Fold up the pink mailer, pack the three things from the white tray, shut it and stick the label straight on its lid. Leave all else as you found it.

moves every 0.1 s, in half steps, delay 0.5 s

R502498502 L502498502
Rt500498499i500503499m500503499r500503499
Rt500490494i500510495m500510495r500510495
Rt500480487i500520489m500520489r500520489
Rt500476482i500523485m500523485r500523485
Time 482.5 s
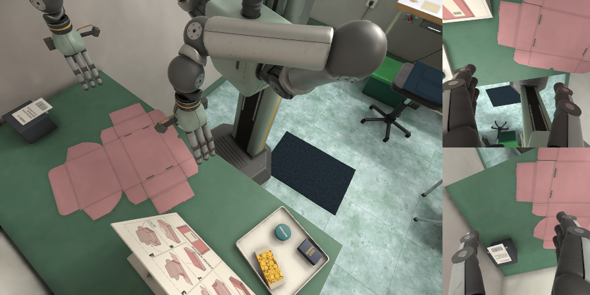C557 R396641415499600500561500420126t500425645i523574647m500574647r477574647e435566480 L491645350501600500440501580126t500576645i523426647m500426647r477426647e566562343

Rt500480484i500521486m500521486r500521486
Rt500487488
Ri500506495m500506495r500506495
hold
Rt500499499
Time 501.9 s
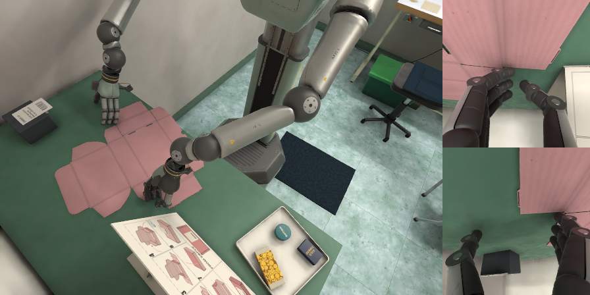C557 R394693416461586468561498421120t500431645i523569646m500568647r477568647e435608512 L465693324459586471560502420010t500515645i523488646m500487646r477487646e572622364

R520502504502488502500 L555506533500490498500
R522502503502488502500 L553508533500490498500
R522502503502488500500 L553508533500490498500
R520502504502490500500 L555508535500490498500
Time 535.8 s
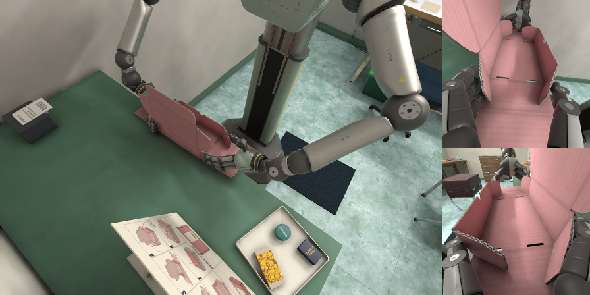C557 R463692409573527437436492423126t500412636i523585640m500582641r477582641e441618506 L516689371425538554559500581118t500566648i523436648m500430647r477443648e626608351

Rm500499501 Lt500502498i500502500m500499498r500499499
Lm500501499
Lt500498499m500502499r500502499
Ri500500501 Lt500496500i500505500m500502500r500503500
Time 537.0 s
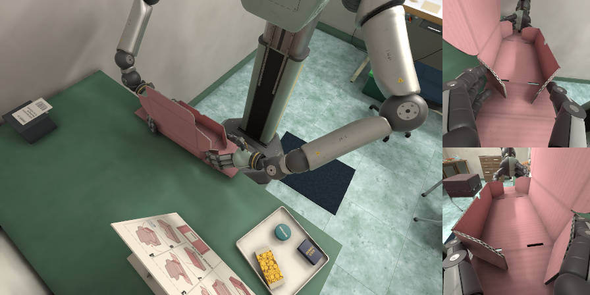C557 R463692409573528437437492423126t500411636i523586640m500581642r477583641e441618506 L514689373425538555559500581107t500562646i523445647m500437648r477449647e625609351

L469498525t500493500i500504500m500503500r500501500
L476498521t500493500i500504500m500503500
L482498516t500493500m500504500r500502500
L490498510t500493500i500503500m500504500r500502500
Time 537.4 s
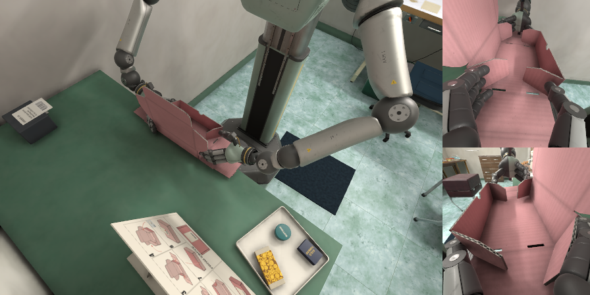C557 R462692409573528437436492423126t500410636i523587638m500582642r477582642e441618506 L508689378425538555559500581100t500558646i523448647m500441647r477452647e622611352

L496498504t500494499m500504500
Lt500498499i500499500m500502499r500499500
L508498496t500501499i500498500r500498500
L516498490t500504500i500497500r500497500
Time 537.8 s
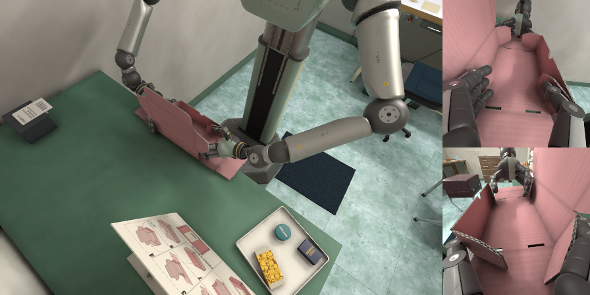C557 R463692408572527437436492424126t500412636i523587639m500582642r477582642e441618507 L501689383425538555559500581085t500549646i523453647m500447647r477453647e617613352

Ri500495503m500496502r500499500 L530494479t500505500i500497500r500497500
L543492471t500505500i500497500m500498500
Rt500503503 L547492467t500505500i500497500r500498500
Rr500499501 L545492469i500497500
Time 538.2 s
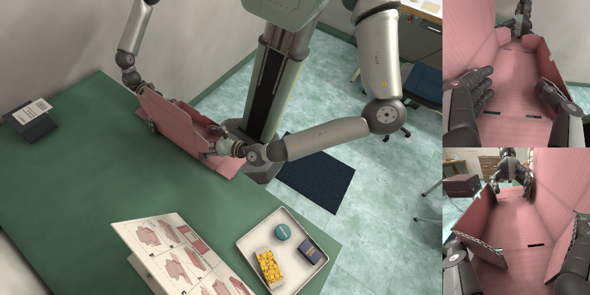C557 R463692408572527437436492424126t500412636i523586639m500582642r477582642e441618507 L501688383425538555559500581075t500544646i523454647m500451647r477453647e616613352

Rt500505503 L533494477t500503500m500499500r500498500
Rt500506503m500496502r500498501 L522496487r500499500
Rt500506503i500496502m500495502r500497501 L510498494t500503500i500498500m500498500r500498500
Rt500505503i500495502 L504498500
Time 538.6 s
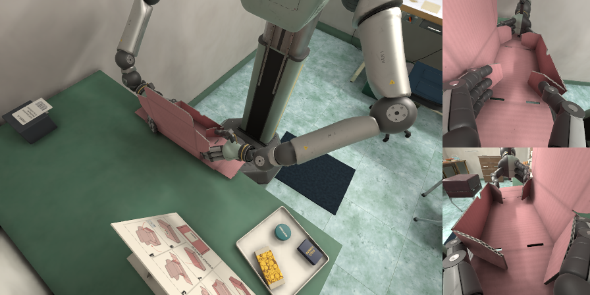C557 R463692408573527437436492423126t500412636i523585640m500581642r477581642e441618506 L508688378425538554559500581080t500548645i523452647m500450647r477451647e621611351

Rt500505503i500495503m500494503r500498501
Rt500506504m500494503
Rt500507504m500494503r500498501
Rt500508504i500496502m500493503
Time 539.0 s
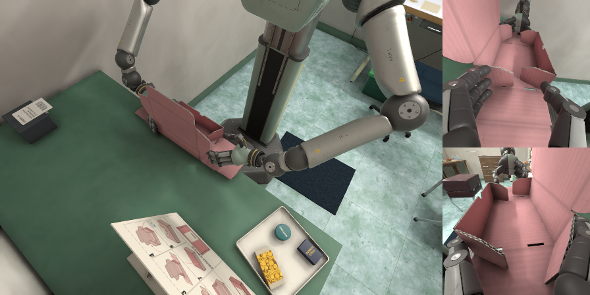C557 R463692408573527437436492423126t500413638i523584640m500580643r477579643e441618506 L514687374425538555559500581084t500551646i523449647m500449647r477449647e626607351

Rt500509505i500495502m500492503r500496502
Rt500509505r500495502
Rt500509505m500491504r500494503
Ri500498501 L502500500
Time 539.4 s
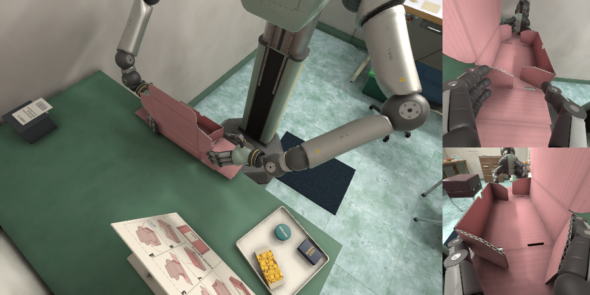C557 R463692408573527437436492423126t500414638i523582641m500579643r477577644e441618506 L514687374425538555559500581087t500553646i523448647m500448647r477448647e626607351

Rt500506503i500500501m500493503
Rt500505502i500502499m500495502r500497501
Rt500503502i500503499m500498501r500498501
Rt500502502i500501500m500500499r500499501
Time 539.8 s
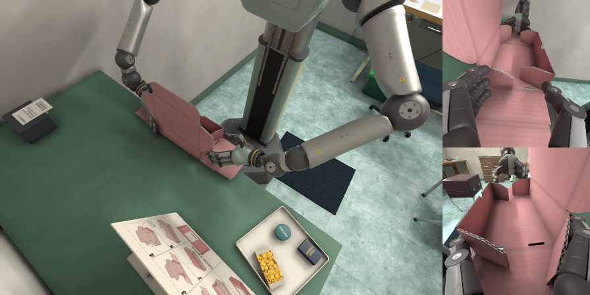C557 R463692408573527437436492423126t500415639i523580642m500578644r477577644e441618506 L514687374425538555559500581087t500553646i523448647m500448647r477448647e626607351

Rt500502501
Ri500499500m500499500r500499500
Rt500502501i500499500m500500501r500500499
Rt500501501m500500501r500500499
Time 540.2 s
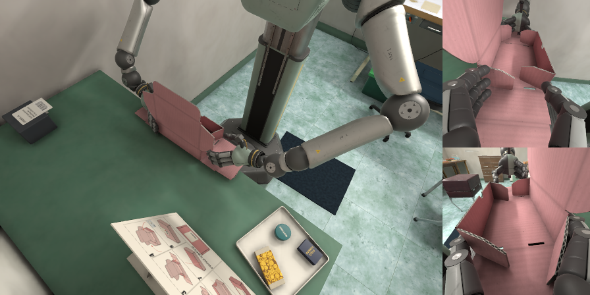C557 R463692408573527437436492423126t500415639i523581642m500578644r477577644e441618506 L514687374425538555559500581087t500553646i523448647m500448647r477448647e626608351

Rt500499500i500501500m500499500r500500501
Rm500499500r500501501
Rt500499500i500501500m500500499r500501500
Rt500500499m500501499r500501499
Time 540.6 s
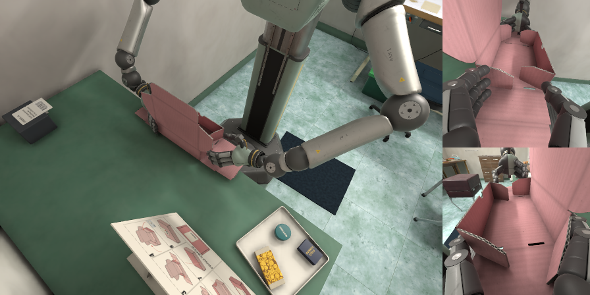C557 R463692408573528437436492423126t500414638i523583642m500580643r477578644e441618506 L514687374425538555559500581087t500553646i523448647m500448647r477448647e626608351

Rt500500499i500500499m500501499r500501499
Rt500500499i500500499m500502499r500502499
Ri500500499
Ri500499501m500503499r500499500 L500498502
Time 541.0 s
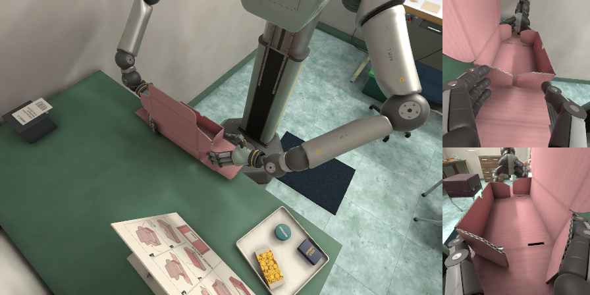C557 R463692408573528437436492423126t500411637i523585640m500581642r477579644e441618506 L514687374425538555559500581087t500553646i523448647m500448647r477448647e626608351

Rt500505503i500496502m500499500r500496501
Rt500511506i500492504m500495502r500493503
R500498502t500516508i500489505m500492503r500491503
Rt500516508i500490505m500493503r500492503
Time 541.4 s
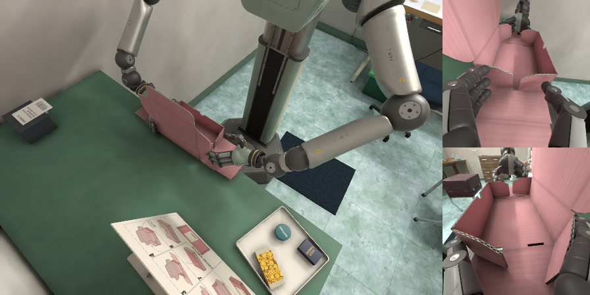C557 R463692408573528437436492423126t500410636i523586639m500582641r477580643e441618506 L514687374425538555559500581087t500553646i523448647m500448647r477448647e626608351

Rt500512506r500492503
Rt500508504i500496502m500497502r500494503
Rt500504503i500499501m500499501r500493503
Rt500505503m500498501r500492504 L502498500t500498500m500501500r500501500
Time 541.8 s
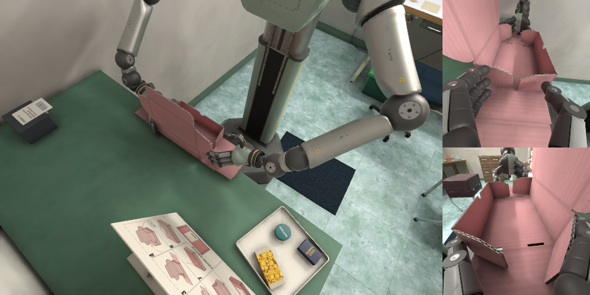C557 R463692408573528437436492423126t500413637i523585640m500581642r477577644e441618506 L514687374425538555559500581087t500553646i523448647m500448647r477448647e626608351

Rt500514506i500494503m500493503r500487505 L510496498494504504500t500494500i500503500m500504500r500504500
Rt500516507 L520494494484508508500t500491500i500507500m500508500r500508500
Rt500514506 L536490487470516513500t500489500i500510500m500510500r500511500
Rt500511505i500497501m500496502 L550486483456524519500i500511500m500511500r500512500
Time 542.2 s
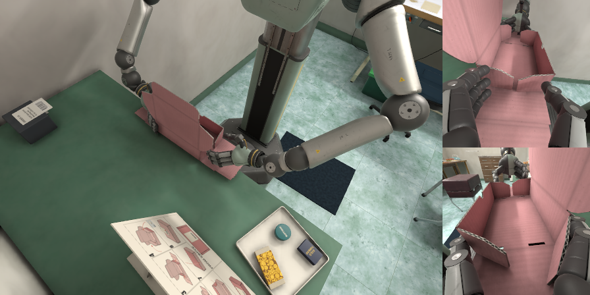C557 R463692409573527437436492423126t500416639i523580642m500579643r477577644e441618506 L514687374425538555559500581087t500553646i523448647m500448647r477448647e626608351

Rt500509504i500499500r500488504 L558482479450528521500i500511500m500512500r500512500
Rt500506503i500501500m500498501r500492503 L560484479449530523500t500496500i500511500m500512500r500512500
Rt500508504r500488504 L559488477447532523500t500496500i500512500m500512500r500512500
Rt500509505i500499501m500496502 L559494477445534523500t500493500i500512500m500512500r500512500
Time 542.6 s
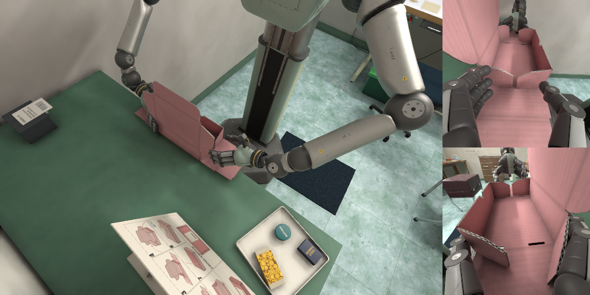C557 R463692409573527437436492423126t500417640i523579643m500577644r477577645e441618506 L517686373426539555562509578077t500548646i523452647m500453647r477453647e627606351

Rm500497501 L558502479445536525500t500490500i500512500m500507500r500506500
Rt500507503i500499500m500498501r500492503 L556510481445538525500t500488500i500506500m500506500r500506500
Rt500505503i500501500m500499501r500493503 L552518479447540523500t500487500i500505500m500504500e510474498
Rt500503501i500502499m500501500r500494502 L546524479450538521500t500494498i500504499m500505499r500505499
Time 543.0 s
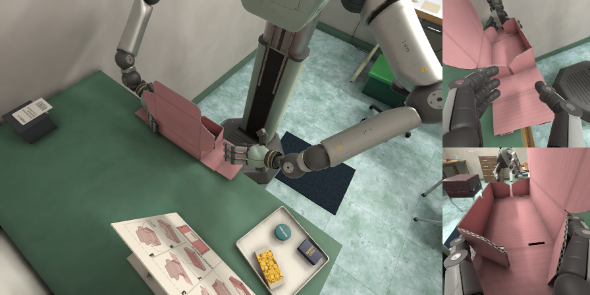C557 R463692408573527437436492423126t500416639i523579643m500578644r477577645e441618506 L529683368430548553572546552057t500541646i523464647m500466647r477466647e635597349

Rt500503502m500499501r500491504 L540538483456534519500t500498499i500502499m500502500r500501500
Rt500502502r500493503 L532550489464528515500t500497500r500501500
Rt500503502i500499501m500498501r500492503 L516558496476520511500t500492498i500503499m500503499r500503499
Rt500505503i500498501r500493503 L506562500486510506500t500499500i500499500m500499500r500501500
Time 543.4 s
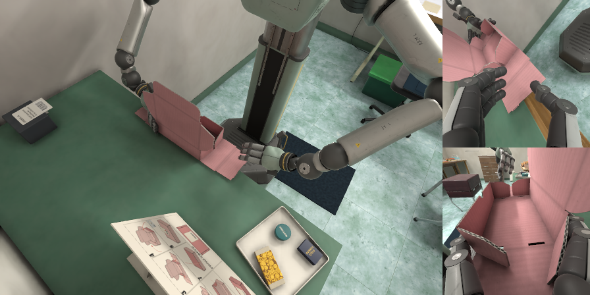C557 R463692408573527437436492423126t500416639i523580643m500578643r477577645e441618506 L542684363435558549569572507039t500532646i523476647m500475647r477475647e641589350

Rt500504502i500499500m500499500r500495502 L500566502492506504500t500499500m500500499
Rt500502501m500500499r500496501 L498564502494506504500t500501501m500499501r500499501
Ri500500499r500497501 L490552508m500499500r500499500
Rt500501501m500501500 L482536516498502502500
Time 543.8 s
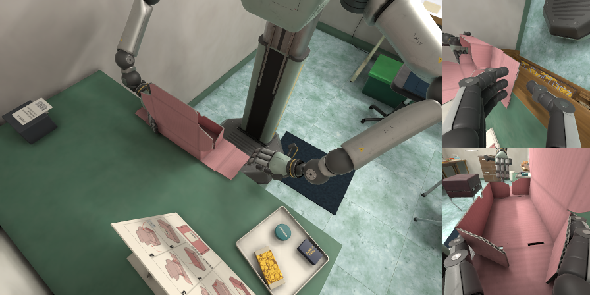C557 R463692408573528437436492423126t500413638i523583642m500580643r477576645e441618506 L550694359438564546557577470031t500526645i523478646m500478647r477478647e641588349

Rt500504502i500499501m500499501r500496502 L482502516
Rt500508504i500497502m500497502r500494502 L486470512498500500500e504480494
Rt500510505i500495503m500495502r500493503 L488450510
Rm500496502 L486444512
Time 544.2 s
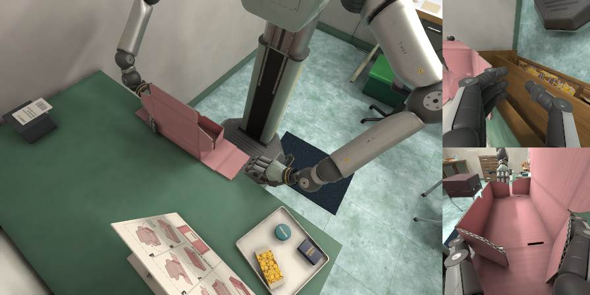C557 R463692408573528437436492423126t500413638i523583641m500580643r477576645e441618506 L549710360439564546552577463028t500524645i523478646m500478647r477479647e633598349

Rt500509505i500494503m500495502r500492503 L482444514m500499501
Rt500510505m500496502r500491503 L476442519
Rt500509505i500496502 L471444523
Rm500497501 L463448523
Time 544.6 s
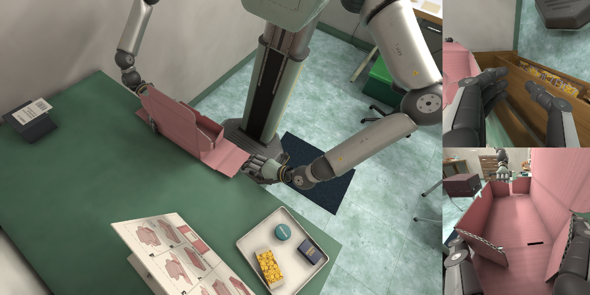C557 R463692408573528437436492423126t500414638i523584641m500580643r477576645e441618506 L546707362439564546551577462028t500524645i523478646m500479646r477478646e632598349

Rt500507504i500497501r500492503 L459452525
Rt500506503i500498501m500498501r500494503 L455454525
Rt500504502i500499500m500499500r500494502 L451460525i500499501
Rr500493503 L447464525i500499501e468496487
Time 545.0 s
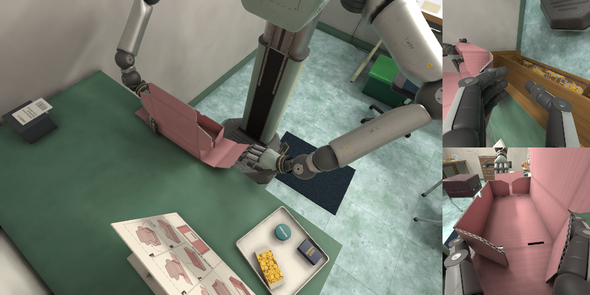C557 R463692409573527437436492423126t500414638i523582642m500579643r477576645e441618506 L541695365439564546551577462028t500524645i523478646m500478647r477478646e636592348

Rt500503502i500500501 L443472525e460498485
Rt500505503i500498501 L445480523
Rt500508504i500496502m500497502r500491503 L445486525m500500499
R502498502t500507504i500496502m500498502r500493503 L447490523
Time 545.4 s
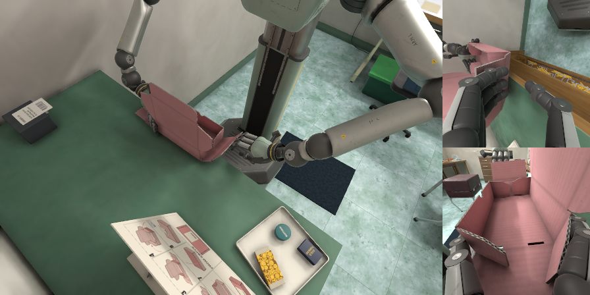C557 R463692408573527437436492423126t500415639i523582642m500579643r477577645e441618506 L531684371439564546551577461028t500524645i523479646m500478647r477478646e635589347

Rt500506503i500498501m500498501r500493502 L456498521498500498500
Rt500505503 L462502521494500492500
Rt500503502i500499501m500499501r500494502 L467508523481500474500m500499501
Ri500498501r500493503 L474514521467500457500i500497501m500498501r500495502e392476483
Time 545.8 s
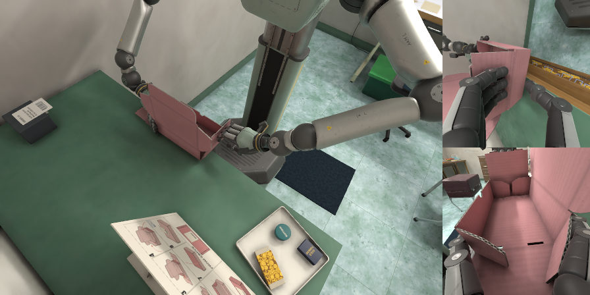C557 R463692408572528437436492423126t500414638i523582642m500579643r477576646e441618507 L518679376439564546551577461028t500524645i523478647m500478647r477478646e626590344

Rt500504502m500498501 L482520516463500451500i500499500m500499501r500493503e374470487
Rt500504502r500494503 L490524510467500455500r500494503e372476499
Rt500502501i500499501m500499500r500495502 L494530508471500459500r500496502e374482509
L496532508473500463500
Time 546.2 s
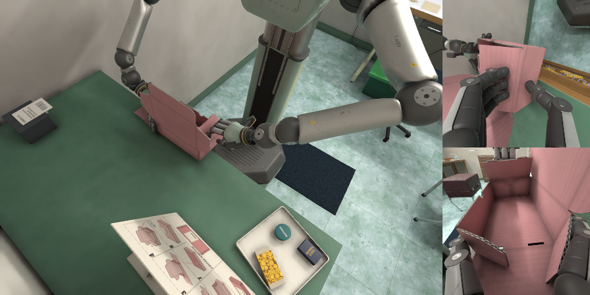C557 R463692409572528436436492424126t500414638i523583641m500580643r477577645e441618507 L510680379445572542558569457028t500524645i523479647m500479646r477483644e616590342

Rt500503502r500494502 L496532508473500465500
Ri500497501 L496530506473500465500r500501501
L500524504479500472500t500499500m500501500
Rr500495502 L502516502488500482500r500502500
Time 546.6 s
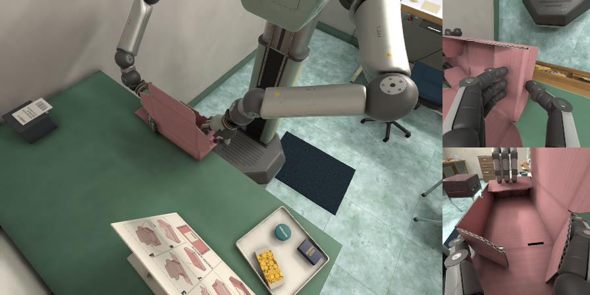C557 R463692409572528436436492424126t500414638i523583641m500580643r477577645e441618507 L507684381469592524574539445029t500524645i523478647m500477647r477475647e597586340

Ri500498501 L504510502494500490500t500497500
Lt500497499r500502499
Rm500498501r500494502 L504504500r500502499
Lt500496499r500502499
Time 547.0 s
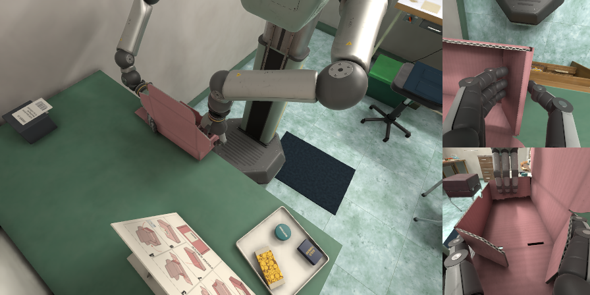C557 R463692409572527436436492424126t500413638i523583641m500580643r477576645e441618507 L506690382495600504580507440030t500525645i523478647m500478647r477475648e568584347

Lt500498500i500502500r500502499
Rt500505502 L504500498498500500500t500499500i500506500
Rt500505503 L506498498498500498500r500501500
Rt500505503i500497502r500494503 L508498496t500499500i500502500
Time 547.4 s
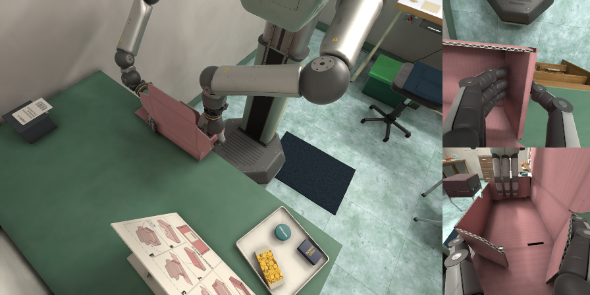C557 R463692409572528437436492424126t500413638i523583641m500580643r477576645e441618507 L507691382499600501580502440029t500525645i523478647m500478647r477477647e564584349

Rt500508504i500495502m500496501r500492503 L510498494t500489497i500504498m500505499r500505499
Rt500511505i500494503m500495502r500491504 L512498494506500510500t500479492i500509496m500510497r500510497
Rt500508504i500496502m500497501r500492503 L510498494514500520500t500472487i500515494m500515495r500515495
Rr500491503 L510498494521500526500t500476489
Rt500510505i500496502m500496502r500488504 L506498498521500526500t500481491i500513495m500512496r500512496
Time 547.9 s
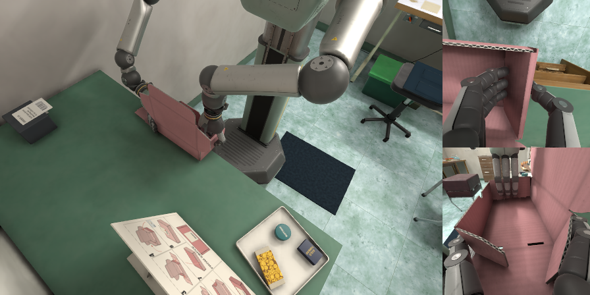C557 R463692409572527437436492424126t500413638i523583641m500580643r477576645e441618507 L507690382500600500580501440030t500526645i523480647m500478647r477477647e563584349

Ri500495502 L500498502512500518500t500486495i500510497m500509498r500508498
hold
L496496504i500511497m500509497r500508498
Lt500485494i500511496m500510496r500509497
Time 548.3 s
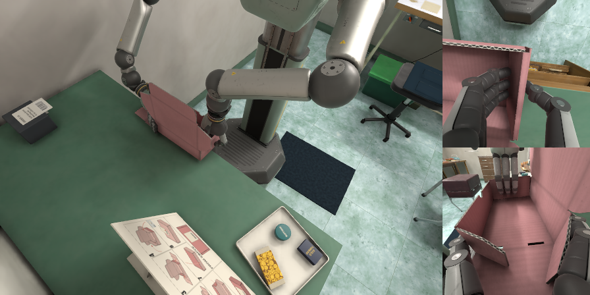C557 R463692409572527437436492424126t500415639i523582642m500579643r477576645e441618507 L509690380491599507580511440009t500513641i523487644m500487644r477486644e576585344

Lt500484493i500512496
Li500512495m500510496r500509496
hold
Rt500505502i500499501m500498501r500494502 L498502502t500488495i500509496m500508497r500507497
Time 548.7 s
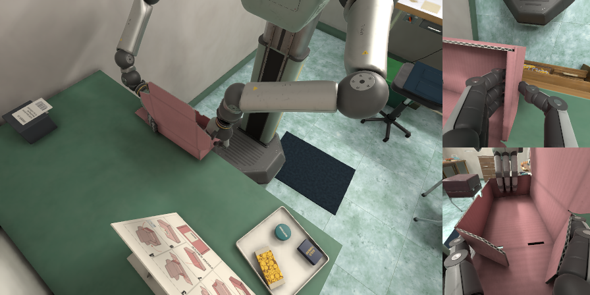C557 R463692409572527437436492424126t500415639i523581642m500579643r477576645e441618507 L509691380481597514578523442004t500511641i523489644m500489645r477489644e583587342

Rt500499500i500500501m500500501r500500501 L500506502t500492498i500507497m500506498r500505498
Ri500501500m500501500r500501500 L500508502t500495499i500505498m500504498r500503499e498500500
Rt500499499i500500499m500501499 Lt500496499i500504498m500503498r500502499e496498500
R504498500t500500499i500500499r500500499 L500500502t500497500m500502499r500501500
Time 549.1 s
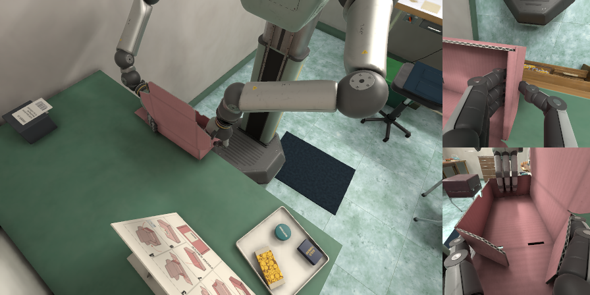C557 R463692409572527437436492424126t500415639i523581642m500579643r477576645e441618507 L509690380481597514578523442004t500511641i523490645m500490645r477489645e583586342

R498498504t500499499i500501499m500501499r500501499 Lt500498500i500503499
R486494512502498500500t500495496i500505496m500505496r500505496 Lt500499501r500501500
R471490523508496500500t500493495i500507495m500509493r500509494 Lt500498500i500504499r500503499
R459482533512494500500t500492494i500506496m500509493r500511492 Lt500499500
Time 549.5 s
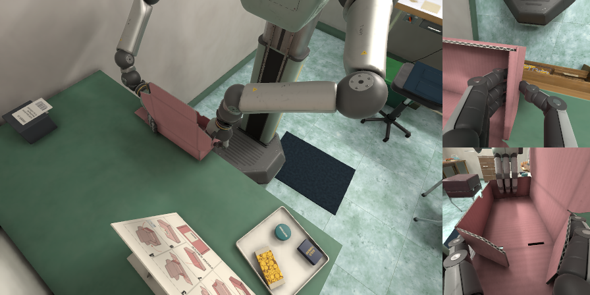C557 R463692409572527437436492424126t500413638i523583642m500580643r477578645e441618507 L509692380481597515578524442004t500512642i523490645m500490645r477489645e583587342

R457476539514492500500t500496497m500506496r500508494 Lm500504499
R467462543512492502500t500499500m500502499 Lt500499500
R493442544506490502500t500502502r500502499
R525428537502490500500m500500501 Lm500503499
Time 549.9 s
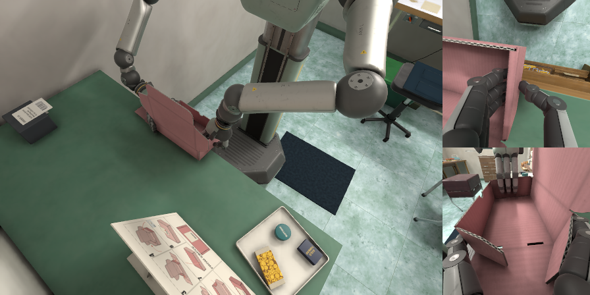C557 R460691411573528438437493423126t500411636i523585639m500583641r477580643e439616507 L509691380481597514578524442006t500512643i523489646m500489645r477488646e582587342

R554422519500490500500
R580438486500490500500
R599468448t500501501i500499501e504514490 Lr500502500
R610492425500494498500i500495503 Li500502499m500501499
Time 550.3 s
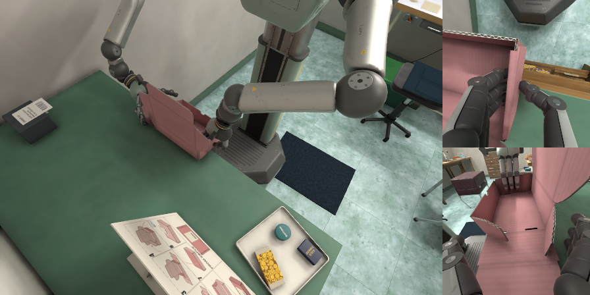C557 R452687418575534443440500420126t500406632i523590636m500590635r477589636e436609507 L509691380481597515578524442005t500512643i523490646m500489646r477488646e583587342

R620504417502490498500i500490506 Lt500494499m500499500r500499500
R624506413i500488507m500497501
R616500413502490498500m500496502
R610496415i500499501m500499501 Lm500500501
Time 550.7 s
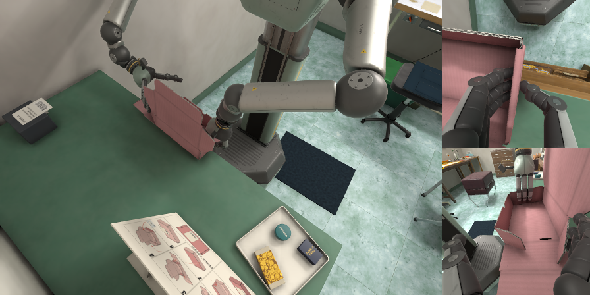C557 R462672422579535449445500416126t500408634i523595633m500591636r477591636e434603518 L509692380481597514578523442006t500514644i523491646m500490645r477489645e583587342

R608496417502494500500i500502499e524538415 Li500505498m500503499r500501500
R588506434m500501500e522530425 Li500504499m500504499r500504499
R553522461504500500500
R522530483508504496500 Lm500504499
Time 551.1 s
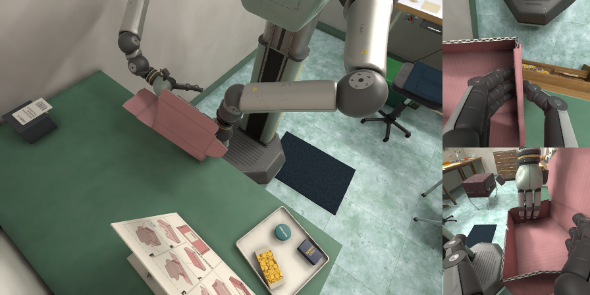C557 R485671405580534451448500415126t500408635i523590636m500591636r477590636e438612510 L509692380481597514578524442007t500515644i523489646m500490645r477490645e583586342

R506528494512506494500
R502526500514506494500
R502518500510504494500r500497502
R502508498506502496500r500497502
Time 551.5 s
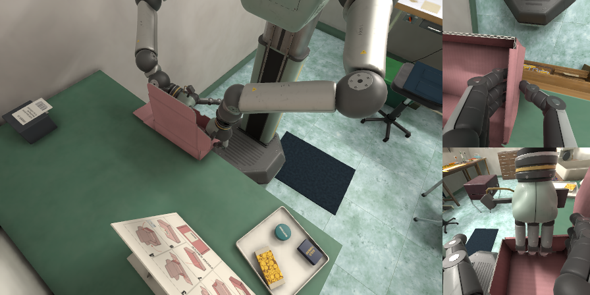C557 R509672387583534455452501412126t500408635i523589637m500590637r477590636e444622491 L509692380481597515578524442006t500513644i523489646m500489646r477489645e582587342

Rm500499500
Rr500496502
hold
Rm500498501r500496502
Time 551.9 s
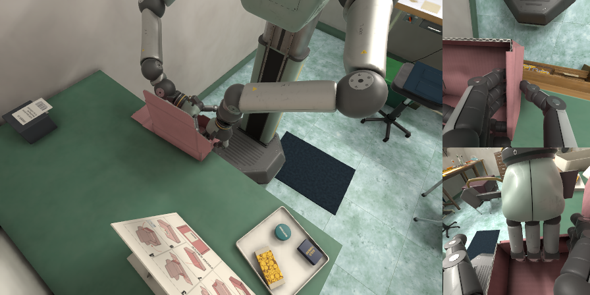C557 R510678385582534454448510415126t500408635i523590636m500591636r477592635e446624489 L509691380481597515578524442006t500514644i523489646m500490646r477491645e583586342

R502502506 Lt500490497i500508498m500507497r500504499
R502496506r500496503 Lt500482491i500512495m500512494r500508496
R502488504m500498501r500496503 Lt500478489i500514494m500514493r500511495
R502476502502500498500r500495503 L502502502500502502500t500478489i500515493m500515493
R502470500496500500500 L502500500500504502500
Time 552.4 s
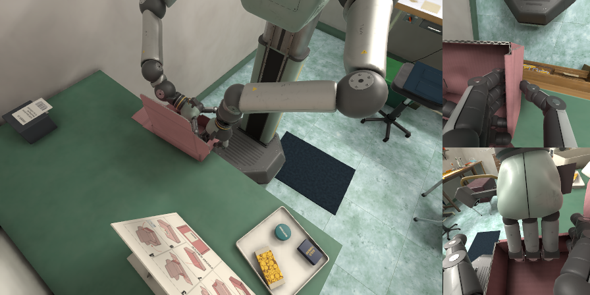C557 R510678385582534454448510415126t500408635i523590636m500591636r477591635e446624489 L509691380481597515578524442006t500513644i523489646m500490646r477491645e583586342

R506474502490498506500m500501500 L502498500500504500500r500510496
R508484504486496508500r500498501 L500498502500504500500
R508496506488496506500r500501500 L500498502
R506502506492498504500r500503499
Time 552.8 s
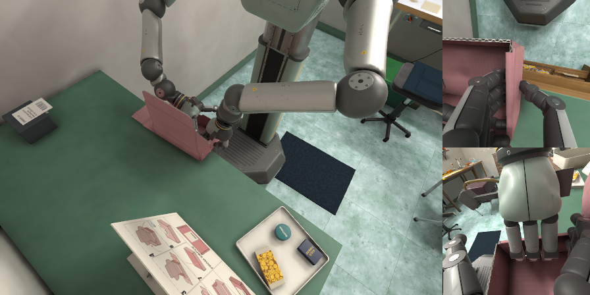C557 R510676385582534454448511415126t500408635i523590636m500589636r477590636e446624490 L509691380481597515578524442004t500512644i523490646m500491645r477492644e583587342

Rr500503498
L502498502
hold
hold
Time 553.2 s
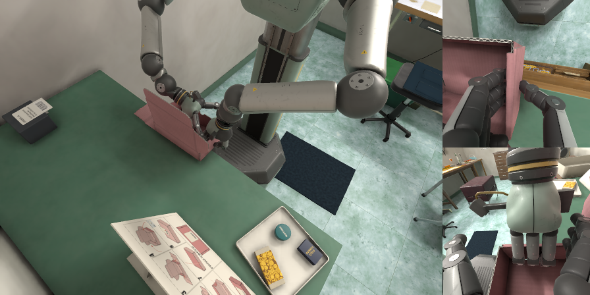C557 R511672385581534453449503414126t500408635i523590636m500590636r477587638e445623492 L509691380481597515576524440003t500512644i523490646m500491645r477491645e583586342

R500500500500498500500 Lt500484493i500510496m500511495r500509496
R498504498 L500500502t500488495i500508497m500510496r500507497
R496510496504498498500 Lt500491497i500507498m500508497r500506498
R496518496508498496500 Lt500493498i500506498m500508496r500505498
